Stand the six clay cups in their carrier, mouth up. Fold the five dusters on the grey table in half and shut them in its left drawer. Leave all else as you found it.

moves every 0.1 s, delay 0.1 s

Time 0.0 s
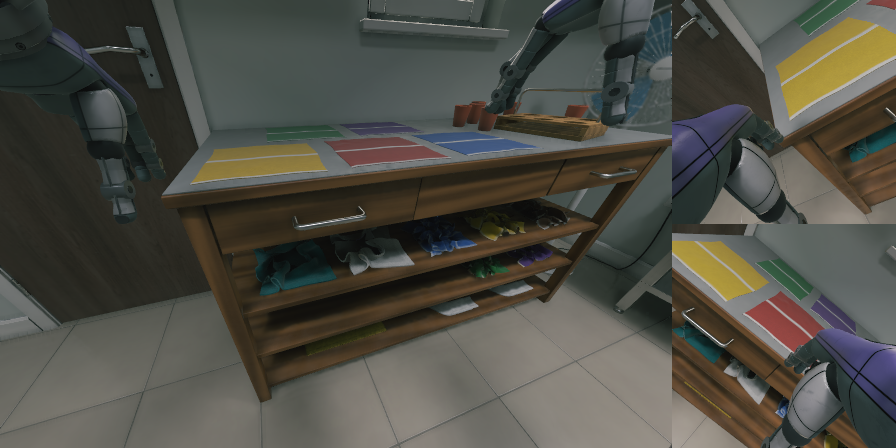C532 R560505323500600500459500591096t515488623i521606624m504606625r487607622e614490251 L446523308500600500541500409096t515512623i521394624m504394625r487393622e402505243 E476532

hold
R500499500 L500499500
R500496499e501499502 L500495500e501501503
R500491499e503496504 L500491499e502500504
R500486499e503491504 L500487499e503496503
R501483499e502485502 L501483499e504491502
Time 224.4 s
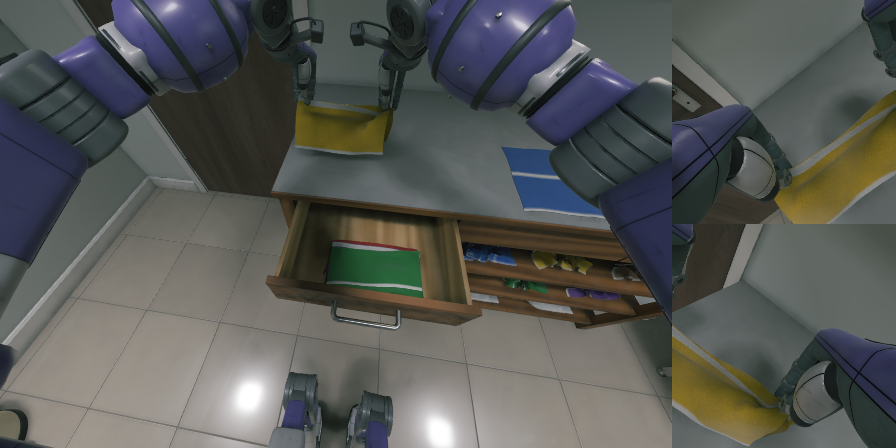C556 R527568378500600502510498600000t510547621i518555625m504557626r487550622e571533293 L484568384501600500477500403000t514452621i517441626m504443625r487449622e426532305 E508556

B475479500
B485488500
hold
hold
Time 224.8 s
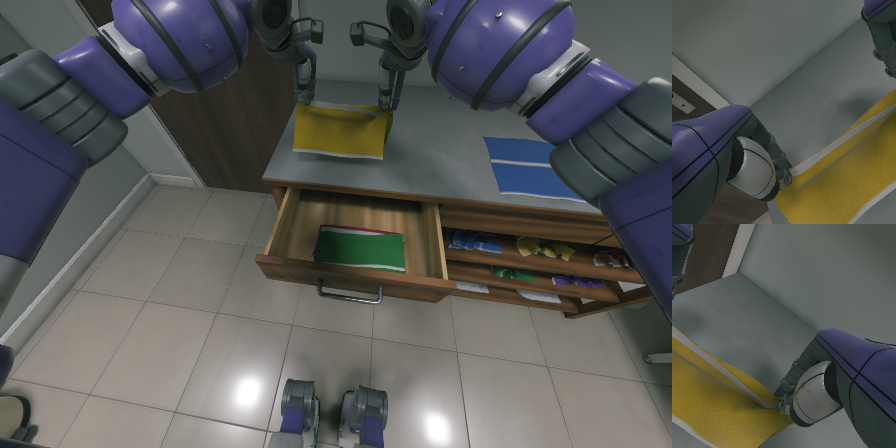C556 R526567379500600502510498600000t510547621i518555625m504557626r487550622e570533295 L483567384500600501477501403000t514452621i517441626m504443625r487449622e425532307 E508556

hold
hold
hold
hold
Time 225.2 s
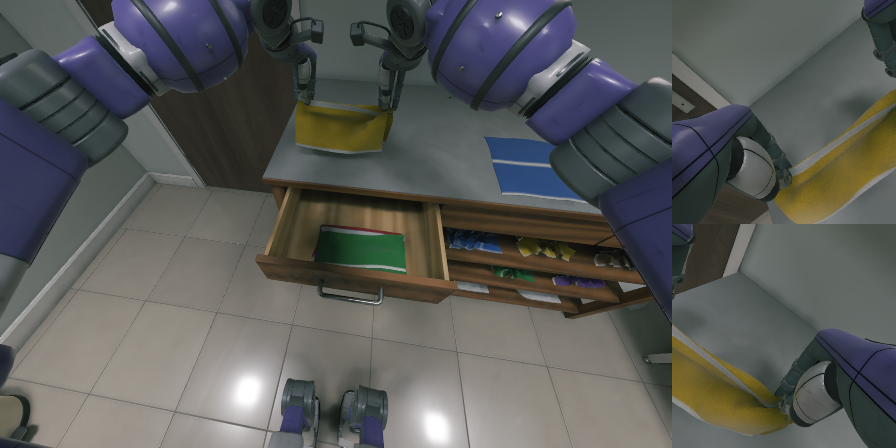C556 R526567378500600502510498600000t510547621i518555625m504557626r487550622e570533294 L483567384500600501477501403000t514452621i517441626m504443625r487449622e425532306 E508556

hold
R500500500 L500500500
hold
hold
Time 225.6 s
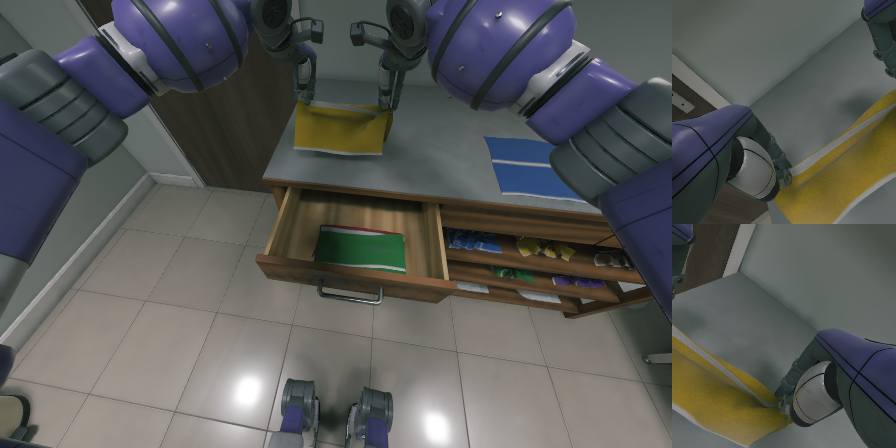C556 R526567378500600502510498600000t510547621i518555625m504557626r487550622e570533294 L483567384500600501477501403000t514452621i517441626m504443625r487449622e425532306 E508556

hold
R500500487 L499500486
R500500474 L499500472
R501500468 L499500466
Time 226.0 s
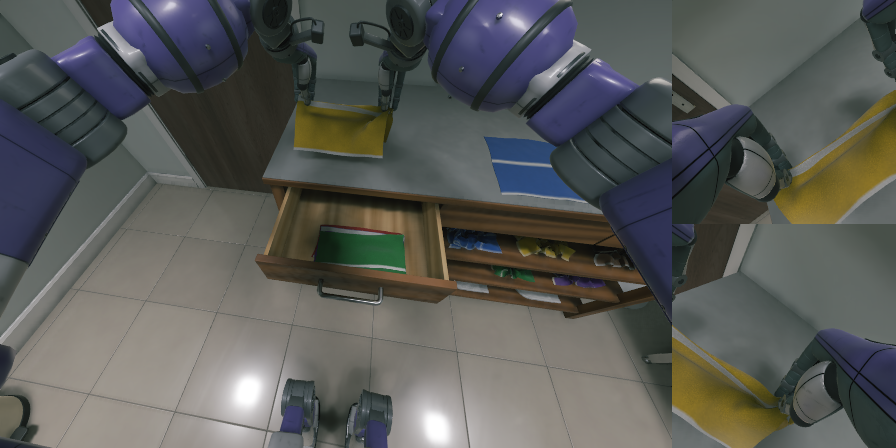C556 R526567376500600502510498600000t510547621i518555625m504557626r487550622e572533293 L483567382500600501477501403000t514452621i517441626m504443625r487449622e424532306 E508556

R501501468 L500501466
R502502468 L500501467
R502502468 L501502468
R502501469e518501490 L502501469e487499493
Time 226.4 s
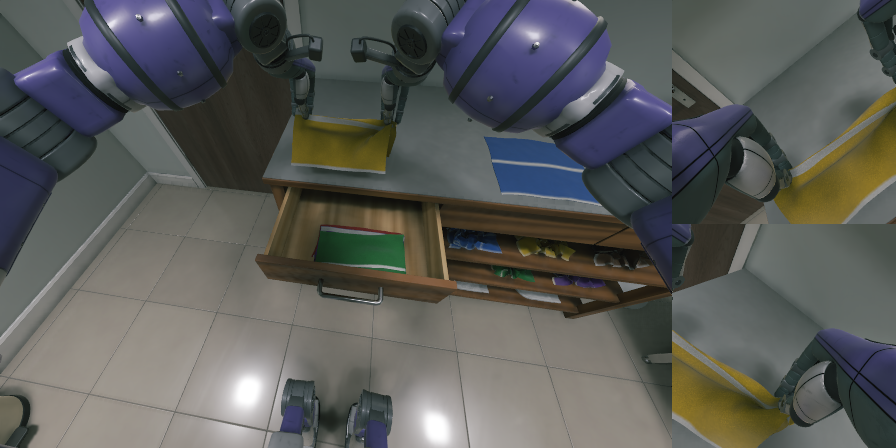C556 R526567363500600503510497599000t510547621i518555625m504557626r487550622e581536289 L483567368500600501477501403000t514452621i517441626m504443625r487449622e416534302 E508556

R503502469 L502501469e487497493
R503502469 L502501469
R503503469 L503503470
R504502470 L504503472
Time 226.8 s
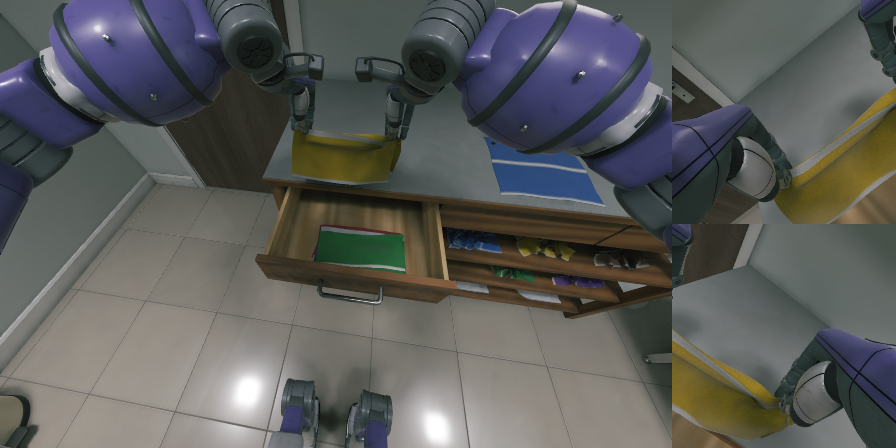C556 R527568351500600503510497599000t510547621i518555625m504557626r487550622e588538285 L484568355500600501477501403000t514452621i517441626m504443625r487449622e411534299 E508556

R505503469 L505503472
R505503470 L505503473
R504504471e513501490 L504503475
R505506470e515501488 L506506476
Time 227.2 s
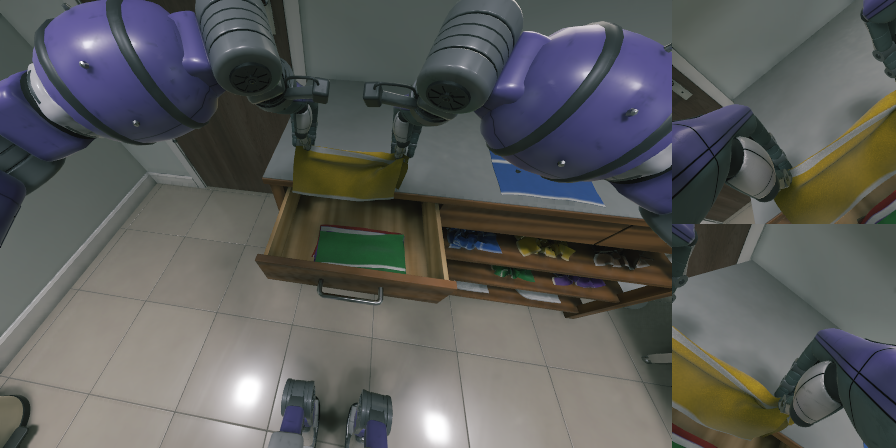C556 R529569338500600503510497599000t510547621i518555625m504557626r487550622e594540281 L486569344500600501477501403000t514452621i517441626m504443625r487449622e409535298 E508556

R507509469 L508509475
R510514468 L511514474
R510518468 L511518476
R510522468 L511522476
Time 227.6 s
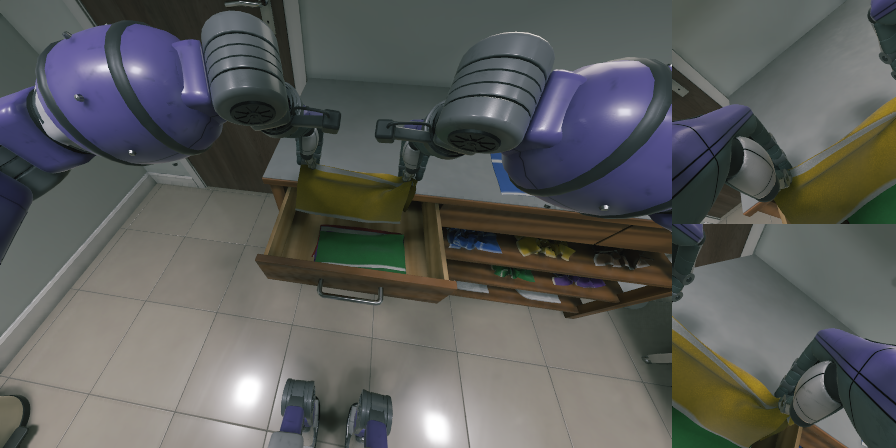C556 R532573325500600502510498599000t510547621i518555625m504557626r487550622e600541275 L490573333500600501477501403000t514452621i517441626m504443625r487449622e409538298 E508556

R509523471 L510524478e508510502
R507524475 L508524482e505510501
R505523480 L505523484
R502522485 L501522487
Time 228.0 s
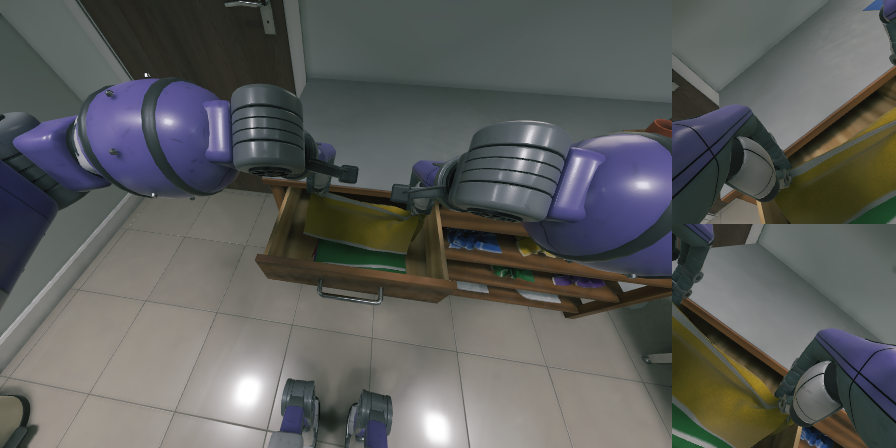C556 R535582313500600502510498600000t510547621i518555625m504557626r487550622e606546267 L494582324500600501477501403000t514452621i517441626m504443625r487449622e412542298 E508556

R499521488 L498521489
R498522489e501508494 L497521491
R499521490 L498522492
R500522492 L498522492
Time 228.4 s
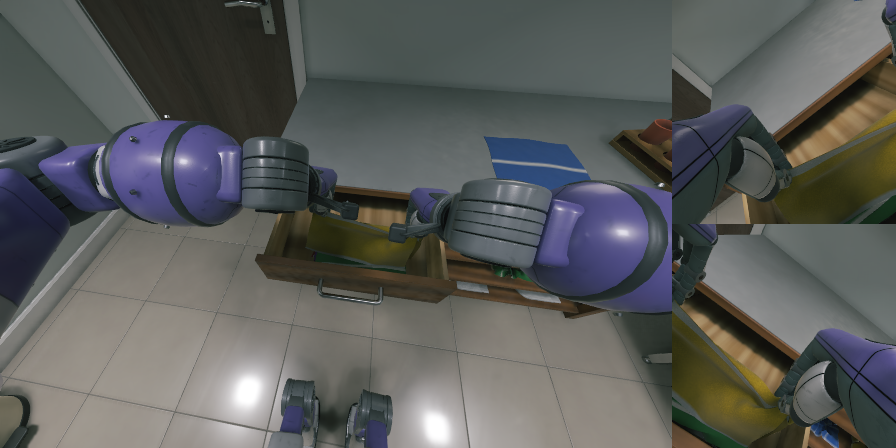C556 R535591307500600502510498600000t510547621i518555625m504557626r487550622e607551263 L494591319500600501477501403000t514452621i517441626m504443625r487449622e412548297 E508556

R500522494 L498521493
R499522496 L498522496
R500521497 L498521498
R500514499 L499513499
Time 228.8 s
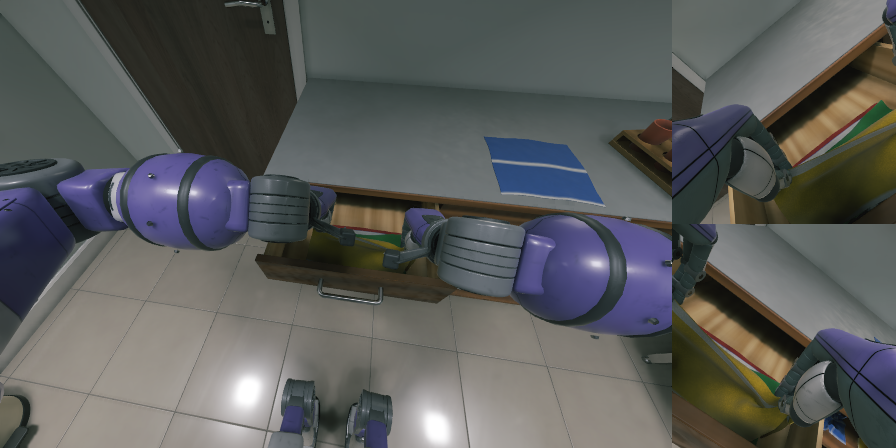C556 R535600304500600502510498599000t510547621i518555625m504557626r487550622e607555260 L494600316501600501477501403000t514452621i517441626m504443625r487449622e411553294 E508556

L499505500
L499501501
hold
hold
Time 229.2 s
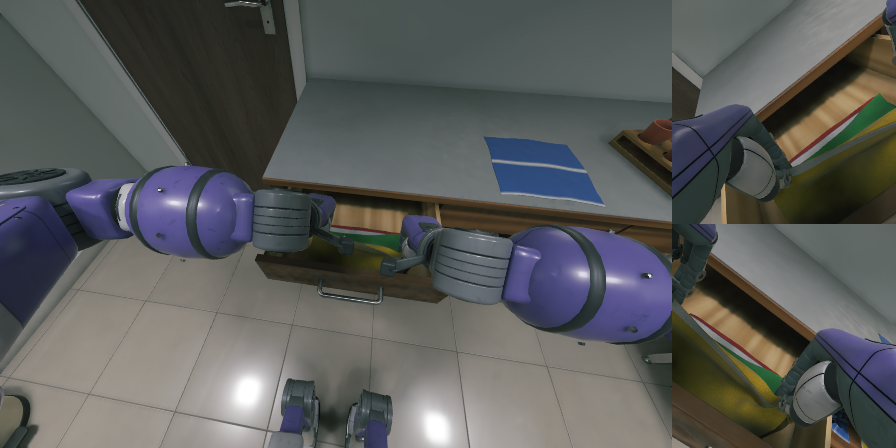C556 R535604304500600502510498600000t510547621i518555625m504557626r487550622e607557259 L494604315501600501477501403000t514452621i517441626m504443625r487449622e411555293 E508556

hold
hold
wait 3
R501506502 L499506502
R501512504 L500512504e500502499
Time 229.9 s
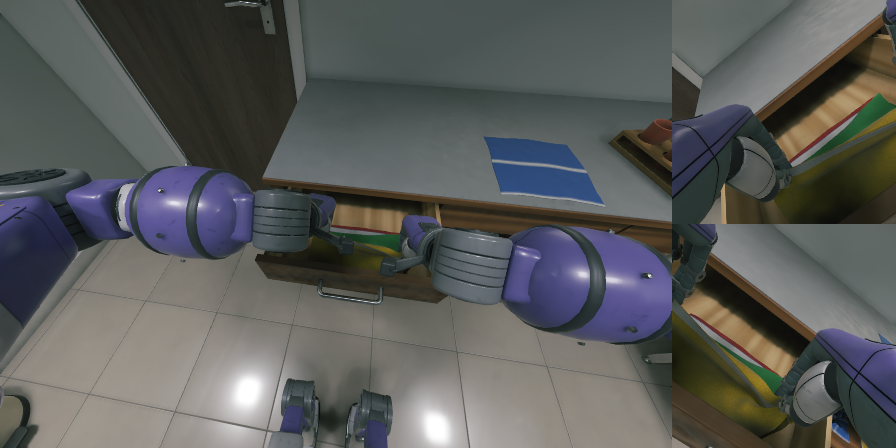C556 R535604304500600502510498600000t510547621i518555625m504557626r487550622e607557259 L494604315501600501477501403000t514452621i517441626m504443625r487449622e411555293 E508556

R501514507 L500514506e501502500
R502513510 L500512509
R502512512 L500512510
R502512513 L501512511
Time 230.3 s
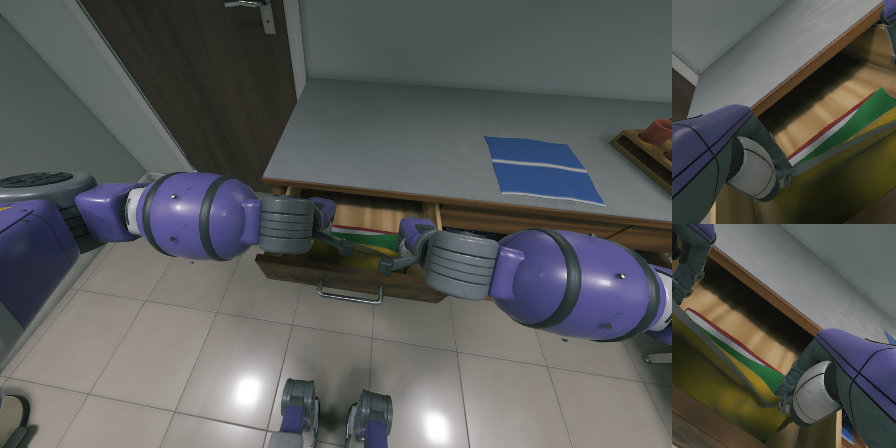C556 R536609306500600502510498600000t510547621i518555625m504557626r487550622e606559258 L494609318500600501477501403000t514452621i517441626m504443625r487449622e412556293 E508556

R502512514e498499503 L501512512
R503512515 L501512513
R503511516 L501512513
R503512516 L501512513
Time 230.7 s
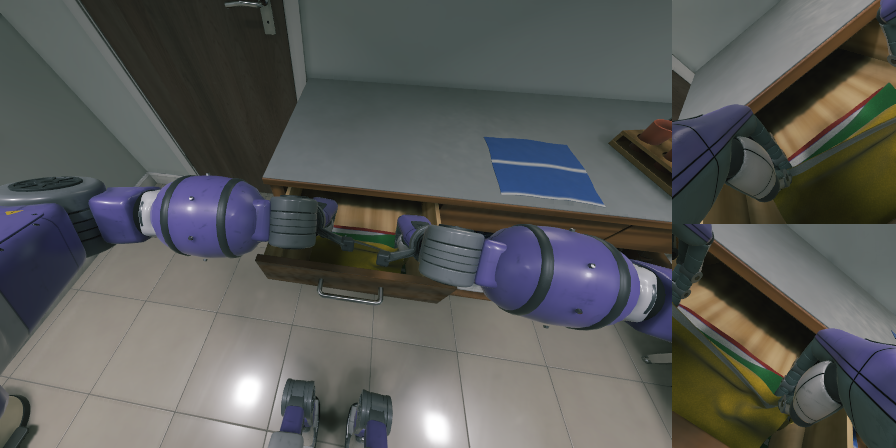C556 R536615312500600502510498600000t510547621i518555625m504557626r487550622e605559259 L495615322500600501477501403000t514452621i517441626m504443625r487449622e413558293 E508556

R502512516 L501512513
R502512516 L501512513
R503512516 L501512513
R503511515 L501511512
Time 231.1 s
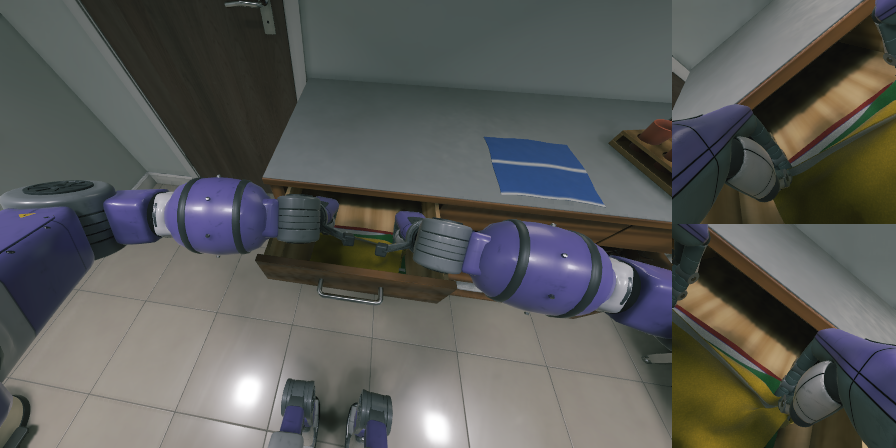C556 R537620318500600502510498600000t510547621i518555625m504557626r487550622e604561261 L495620327500600501477501403000t514452621i517441626m504443625r487449622e415559293 E508556

R502512515 L501511512
R502512515 L501512512
R502510514 L501510511e505500503
R502507512 L501507509
